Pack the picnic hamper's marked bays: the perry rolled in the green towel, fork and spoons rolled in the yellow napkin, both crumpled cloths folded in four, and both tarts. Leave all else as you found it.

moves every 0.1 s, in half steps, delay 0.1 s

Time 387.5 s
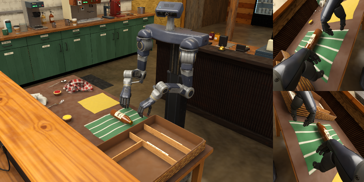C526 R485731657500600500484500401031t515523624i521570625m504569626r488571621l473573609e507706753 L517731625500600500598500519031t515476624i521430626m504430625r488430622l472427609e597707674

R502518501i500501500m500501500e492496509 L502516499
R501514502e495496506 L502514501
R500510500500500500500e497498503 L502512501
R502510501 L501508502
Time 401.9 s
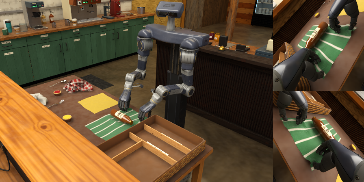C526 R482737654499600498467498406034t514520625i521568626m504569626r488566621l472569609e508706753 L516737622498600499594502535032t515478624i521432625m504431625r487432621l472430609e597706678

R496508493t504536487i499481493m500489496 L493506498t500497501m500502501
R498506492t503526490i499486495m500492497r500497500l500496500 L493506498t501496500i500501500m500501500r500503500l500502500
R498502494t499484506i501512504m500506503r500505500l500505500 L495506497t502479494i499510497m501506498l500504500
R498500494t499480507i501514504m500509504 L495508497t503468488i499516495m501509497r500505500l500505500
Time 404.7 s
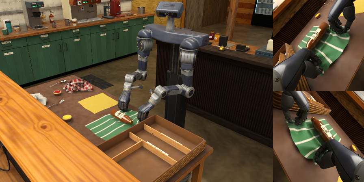C526 R481737652499600497467497406002t516541622i520557624m504560624r488557621l473559609e509707751 L514737621497600499594503535012t515466624i521438626m503438625r487439622l472436610e597707676

Rt500497502i500501501
Rt500496502i500502501m500501501 Lt500508502i500500499
Rt500499500i500501500m500500501r500499500l500499500 Lt500502501i500505499m501503500r500503500l500504500
Rt501511496i500494498m500496499 Lt500498501i500506500m501505500r500505500l500506500
Rt503524488i500486494m500492497r500499500l500499500 Lt500497500i500504500m500505500r500505500l500506500
Rt505532481i499481491m500490495 Lt500496500i500505500m500505500r500505500l500506500
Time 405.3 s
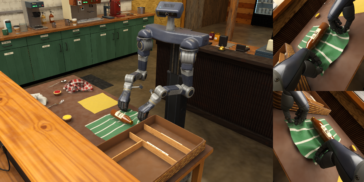C526 R481737652499600497467497406000t516543622i521556624m504558624r488555622l473557609e509707751 L514737621497600499594503535007t515464624i521442626m504442625r487442622l472441610e597707676

Ri499480491m500492496r500499500l500499500 Lt500496500i500505500m500505500r500505500l500506500
Rm501493497r500499500l500499500 Lt500496500i500505500m500505500r500505500l500506500
Rt504529482m501493497r500498500l500498500 Lt500495500i500506499m500505500r500505500l501506499
Ri500479491m501491497 Lt500494500i500506499m500505500r500506500
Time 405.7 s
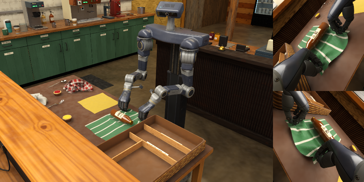C526 R482737652499600497467497406000t513547620i519557624m504557624r488554622l473556609e509707751 L514737621497600499594503535000t515462625i521448626m504448625r487448622l472448610e597707676

Lt500495500i500503500m500501500
Lt502482493i499510496m500505497
Rt507530482i500478490m501489495r500499500l500499500 Lt504466483i498519491m501510494
Lt507454472i497525487m501513493
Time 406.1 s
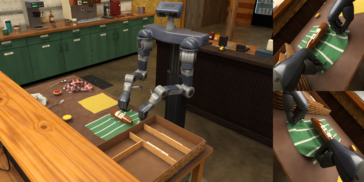C526 R481737652499600497467497406000t514546620i520556625m504557624r488553622l473555609e509707751 L514737621497600499594503535000t514461625i521449626m504451625r487453622l473451609e597707676

hold
Ri500477490r500499500l500499500 Lt507457474
hold
hold
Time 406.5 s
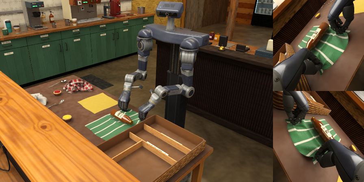C526 R481737652498600497467497406000t514546621i520556625m504557625r488552622l473553609e509707751 L514737621497600499594503535000t513455624i521450626m505450626r487454622l473451609e597707676

Rt507531481i499477489m501488495r500499500
Rl500499500
hold
Rt506532481r500499500
R502506501
R502496501 L502498501
R501484502i498476489m501488494r500499500 L502484499
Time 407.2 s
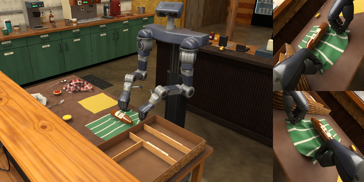C526 R481737652499600497467497406000t515547621i521556626m504556625r488551622l473552609e509707751 L514737621497600499594503535000t513454623i521451625m505449626r487454622l473451609e597707676

R496470501 L499470496t508464477
R494462500 L496462495t508466478
R491462498t506532480i498476488l500499500 L496462493
R489464497 L495464491
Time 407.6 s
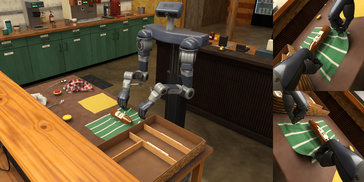C526 R480729652499600498467497406000t515547621i521556626m504556625r488550622l473552609e515708745 L513729619498600499594503535000t513451622i521451625m505449626r487454622l473451609e596708670

R493476498 L496476495
Lt503496499i499503499m499503498r500496500l500496500
hold
R501500504 Lt503498500i499503499
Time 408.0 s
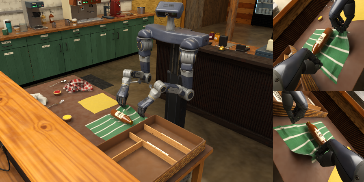C526 R479726652499600498467497406000t515547621i521556626m504556625r488550622l473551609e518708740 L513726618498600499594503535000t513453623i522449626m504449626r487451622l473448609e595708667

Lt502499499i500503499m500502499
hold
Lt501499499m500501499
Lt501500499i500500499
Lt501501500i500499500m500500499
